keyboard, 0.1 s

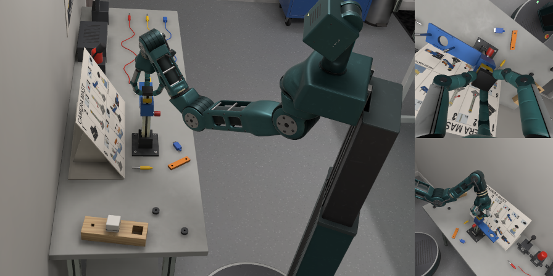R -80 1094 1404, -1 100 -2, 11 -2 -99, 37, tips 0 -24 151, 24 14 152, -24 14 152. Base. Camera 1360, 8 68 73, 99 -12 0

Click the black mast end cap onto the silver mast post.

> a1 f2 x15
